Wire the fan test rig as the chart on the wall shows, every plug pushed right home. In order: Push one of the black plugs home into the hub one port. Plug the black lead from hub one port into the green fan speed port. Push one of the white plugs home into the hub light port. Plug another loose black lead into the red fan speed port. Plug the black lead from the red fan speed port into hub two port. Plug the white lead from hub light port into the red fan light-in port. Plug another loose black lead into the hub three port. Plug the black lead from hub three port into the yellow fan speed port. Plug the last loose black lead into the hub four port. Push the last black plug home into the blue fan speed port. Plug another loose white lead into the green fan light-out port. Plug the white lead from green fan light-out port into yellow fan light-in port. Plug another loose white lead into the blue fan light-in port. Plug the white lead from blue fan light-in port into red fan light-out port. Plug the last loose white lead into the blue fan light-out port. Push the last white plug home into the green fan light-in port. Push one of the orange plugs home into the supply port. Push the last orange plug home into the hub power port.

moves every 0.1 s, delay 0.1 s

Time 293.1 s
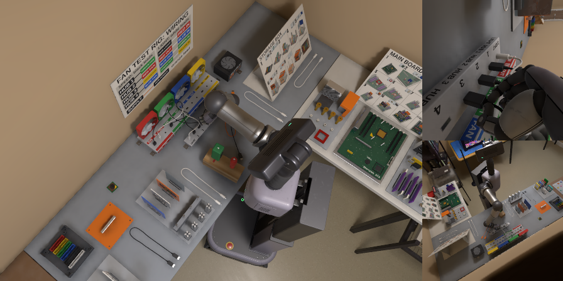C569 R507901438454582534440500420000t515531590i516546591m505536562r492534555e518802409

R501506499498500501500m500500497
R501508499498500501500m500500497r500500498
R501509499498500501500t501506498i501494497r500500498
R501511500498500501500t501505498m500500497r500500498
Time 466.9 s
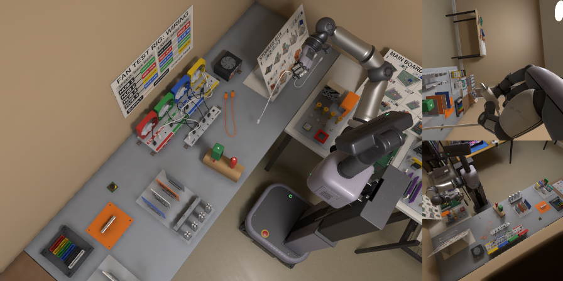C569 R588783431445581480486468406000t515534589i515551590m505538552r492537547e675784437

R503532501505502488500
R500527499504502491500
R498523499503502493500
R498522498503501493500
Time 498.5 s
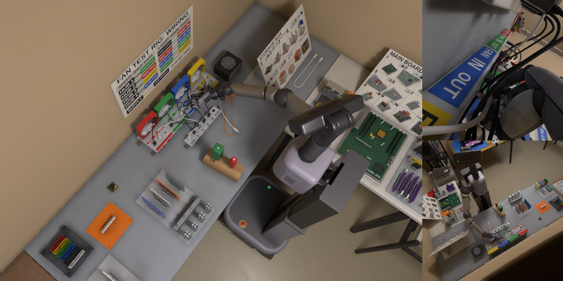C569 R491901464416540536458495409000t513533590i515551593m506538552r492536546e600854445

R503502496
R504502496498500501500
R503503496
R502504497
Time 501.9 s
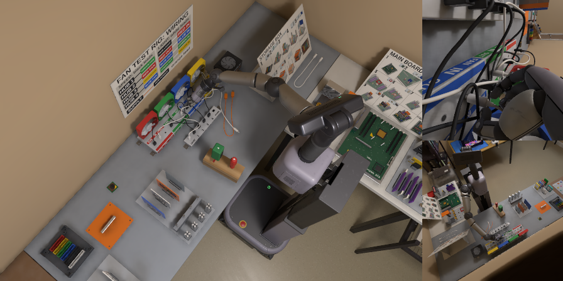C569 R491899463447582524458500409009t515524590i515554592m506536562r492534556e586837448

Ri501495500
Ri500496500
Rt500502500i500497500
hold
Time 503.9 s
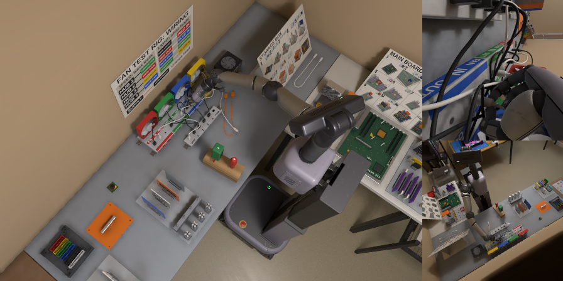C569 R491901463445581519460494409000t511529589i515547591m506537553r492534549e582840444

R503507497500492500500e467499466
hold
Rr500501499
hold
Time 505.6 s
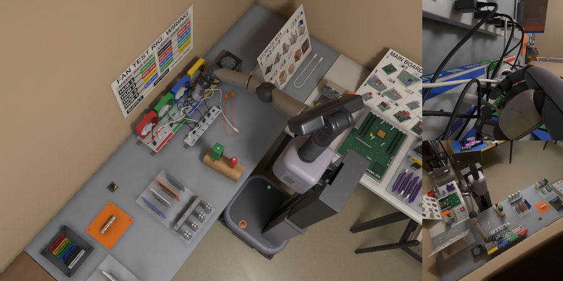C569 R491898462445582513476500403006t515526590i515553592m505537562r492534555e576837441

R507487498
R512474497499502497500
R515461496498503492500
R513451495497505487500
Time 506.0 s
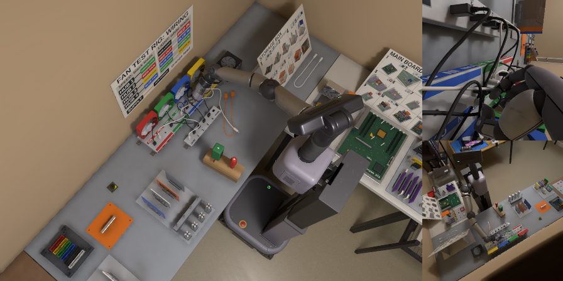C569 R493895462446583514476500403006t515526590i515553592m505536562r492534555e581835446

R508445496496507482500
R503447497495508480500t500501500
R500454498495508482500
R499467498496506486500
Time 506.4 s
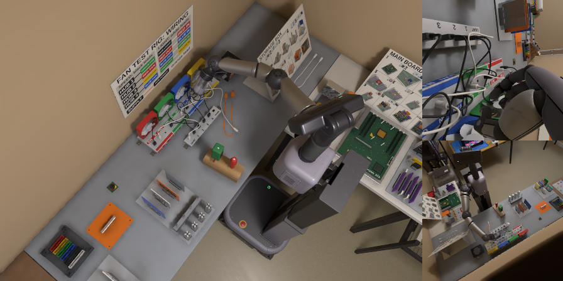C569 R496878461462592513469500405006t515526590i515553592m505536562r492534555e584823451

R500481499
hold
hold
hold
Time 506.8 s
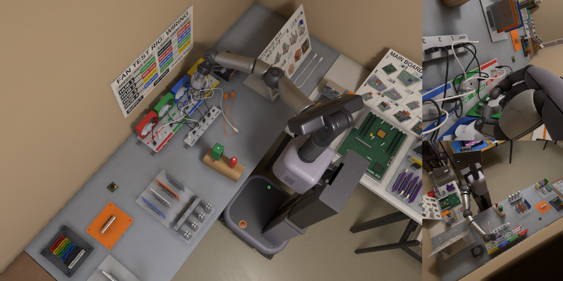C569 R497870461474596511464500407005t515527590i515553592m505536562r492534555e580818449

hold
R500499498
B501500500
B508504500
B521509500
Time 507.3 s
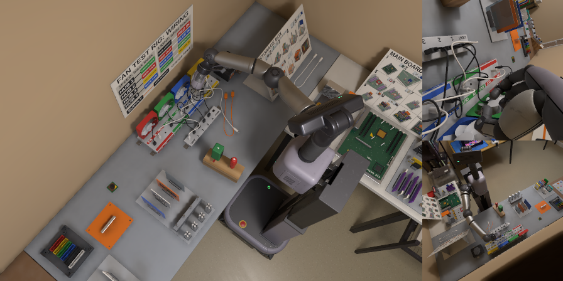C569 R496870461474596511464500407005t515527590i515553592m505536562r492534555e580818449

B530513500
B529512500
B517507500
hold
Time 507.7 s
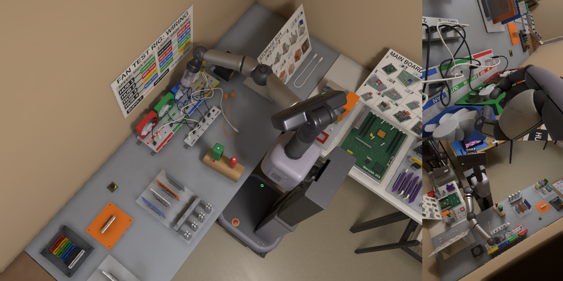C569 R485871464474596511464501407005t515527590i515553592m505536562r492534555e569818452

R508494498500500501500
hold
hold
hold
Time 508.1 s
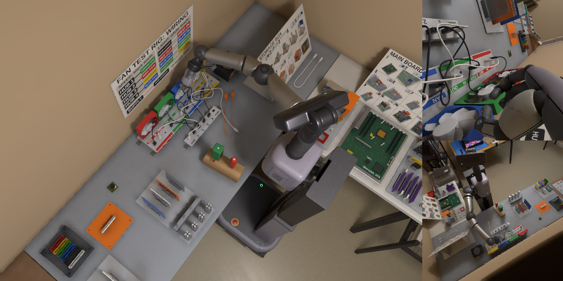C569 R485869464473596510464500407005t515527590i515553592m505536562r492534555e568818452

hold
hold
hold
hold
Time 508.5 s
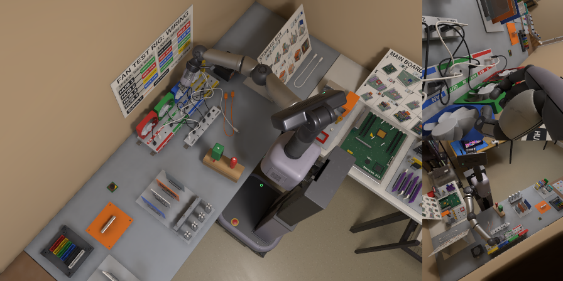C569 R484870464474596510464500407005t515527590i515553592m505536562r492534555e568818452

hold
R508502495499501496500
R519504490497503492500t500499500
R533507484495506487500
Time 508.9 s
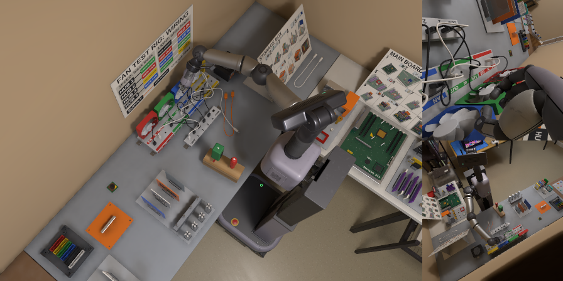C569 R485871464476597510463500407005t515527590i515553592m505536562r492534555e568818452

R543510480493508482500i500501500
R551512476491509479500
R556514474489509477500t500499500
R559515472488510476500e536501515
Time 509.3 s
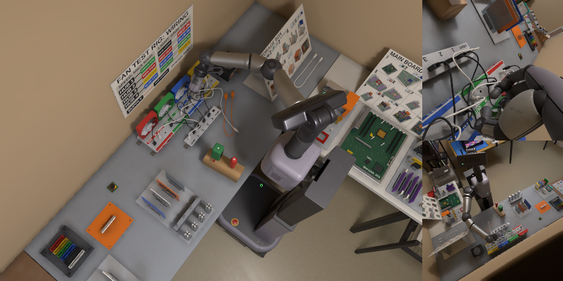C569 R500874457496600502455500411007t515526590i515554592m505536562r492534555e578816458

R560516472487510475500i500501500e533506513
R560517473487510476500t500499500
R559519473486510476500
R556523474485510477500
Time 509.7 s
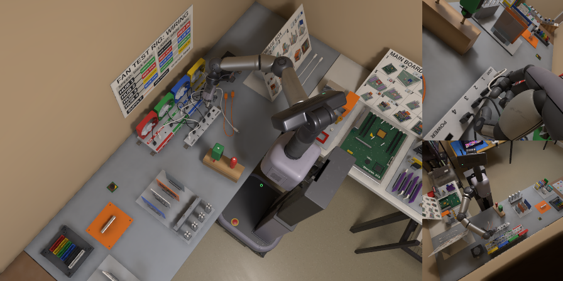C569 R520880447522597486445500416008t515525590i515554592m505536562r492534555e589817462

R553531475485509479500
R544538478487508482500
R534540482489507485500
R524536486492505489500
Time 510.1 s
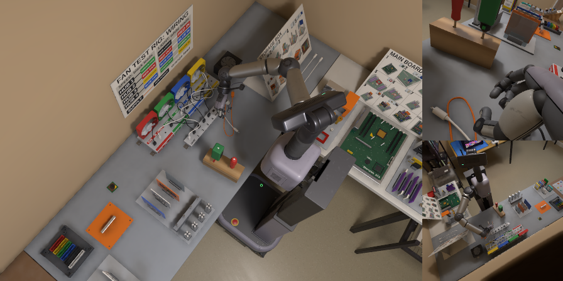C569 R537890438540585467437500423008t515525590i515555592m505536562r492534555e598821463

R516530490495504492500
R509519494497502496500
hold
hold
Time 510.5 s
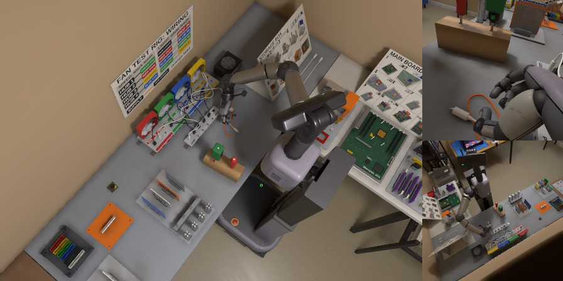C569 R543899434546579459433500426008t515525590i515555592m505536562r492534555e598826463

hold
hold
R505504495e500498499
R510510491
R516515487
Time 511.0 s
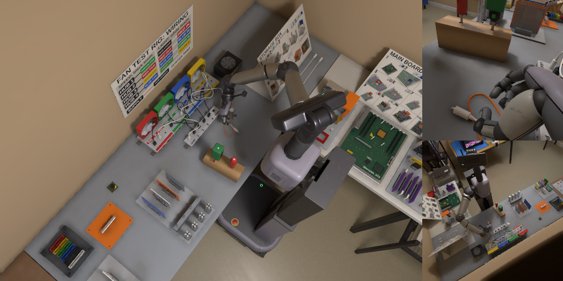C569 R543900434546579459433500426008t515525590i515555592m505536562r492534555e598827462

R519519485500501500500
R519519486
R517519487
R513518490
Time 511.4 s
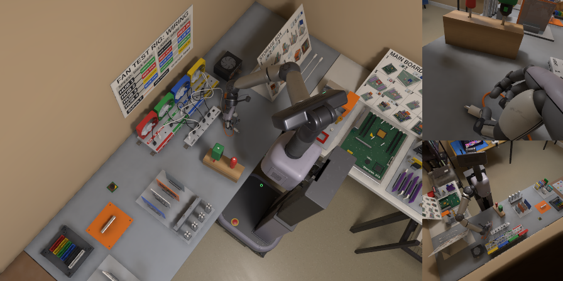C569 R549906429545579459433500426008t515525590i515555592m505536562r492534555e601828462

R509515493
R505512496
R502509498
R499506499
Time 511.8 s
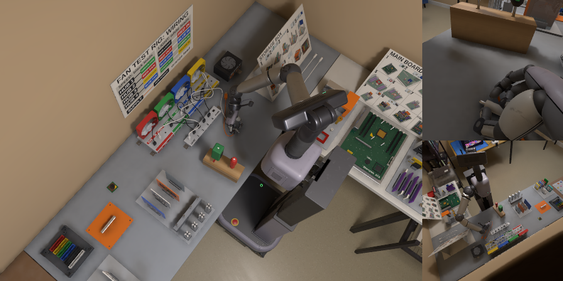C569 R552911427545579458433500426008t515525590i515555592m505536562r492534555e602830462

R498504501
R496504503
R496503504500500499500r500500501
R495503505m499501503
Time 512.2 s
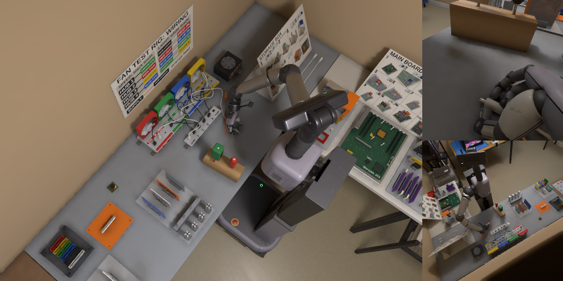C569 R552912427545579459433499426008t515525590i515555592m506536560r492534555e601831462

R496502504
R496501503m500501503
R496501502
R497501502m500500502
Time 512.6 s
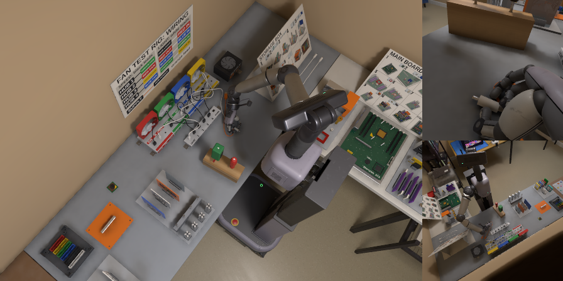C569 R550913428545579459433500426009t515524590i515555592m505537562r492534556e599831461

Ri499500499
hold
Rm500499500
hold
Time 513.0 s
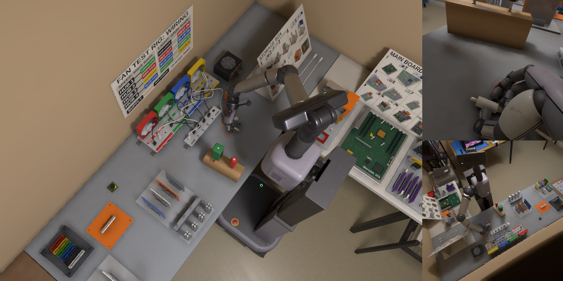C569 R550913429545579459433500426009t515524590i514555591m505537564r492534556e599832461

Rm500500499
Rm500500499
Rm500500499
Ri500500501m500500499
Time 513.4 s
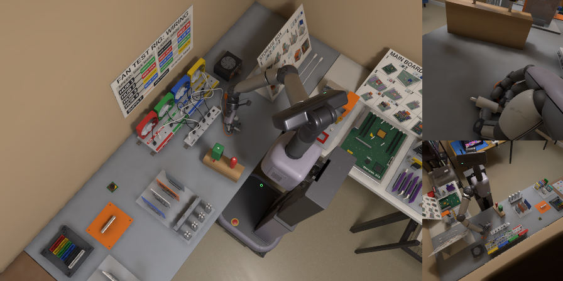C569 R550913429545579459433500426009t515524590i515555591m505537563r492534556e599832461

hold
Rm500500499
Rr499500500
hold
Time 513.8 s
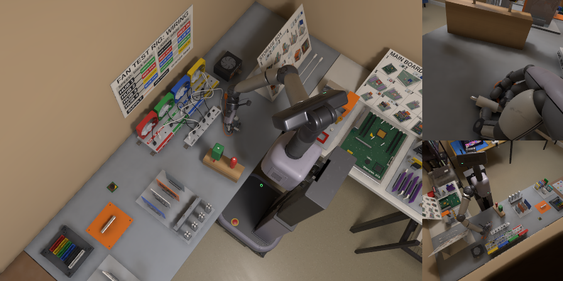C569 R550913429545579459433500426009t515524590i515555592m505537562r492534556e599832461

Ri499499500
Rr500501500
R500500501m500500501
R499499501t500504500i501495500r501500500
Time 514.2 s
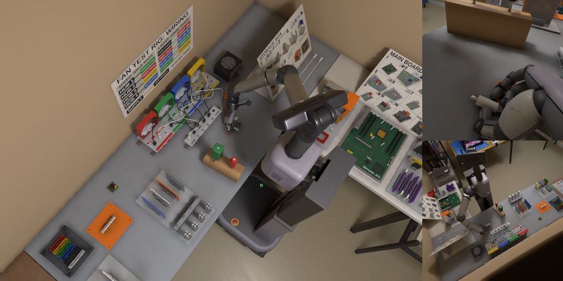C569 R550913429545579458433500426009t515524590i514555592m505537562r491534555e599832461

hold
Ri501494500
R500500500t500502500i501494500
Rt500498500i500497499
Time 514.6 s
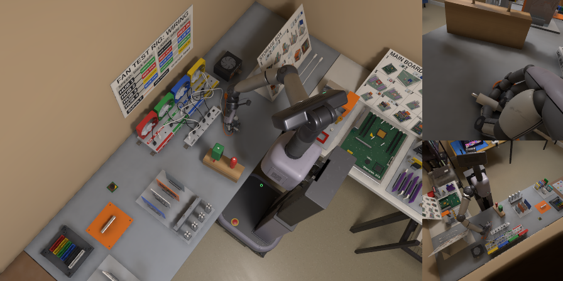C569 R550913429545579458433500426003t515527591i515550592m505537563r492534555e599831461

Rt501514492i503485490m500500498r500500499
Rt504527481i506475478m500500497r500500497
Rt506531474i508473472
Rt505528478i507475477m500500497
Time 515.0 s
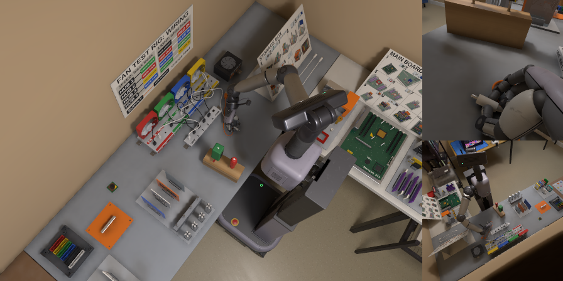C569 R550913429545579459433500426001t515528590i516547591m505537561r492534554e599831461

Rt504525482i506477480r500500498
Rt502523484i506477482m500500497r500500498
Rr500500498
Ri506476481m500500497r500500498
